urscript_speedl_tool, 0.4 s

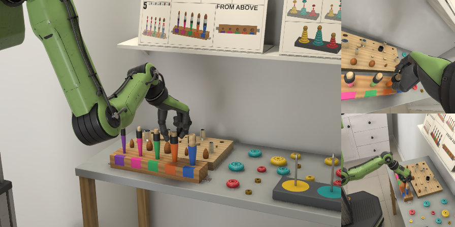R -11 581 1556, 0 100 0, 82 0 57, 30, tips 14 24 124, 24 69 125, 6 70 125, -10 41 59. Base. Camera 707, -1 31 95, 100 3 0

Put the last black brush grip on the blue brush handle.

speedl(in_tool([0.056, 0.048, -0.091, 0.01, -0.07, -0.10]), a=5)
rq_move(163)
set_thumb([0.002, -0.004, 0.000])
set_index([0.000, 0.004, 0.000])
set_middle([0.000, 0.005, 0.000])
set_ring([0.000, 0.000, 0.008])
set_base([0.000, 0.000, 0.000])
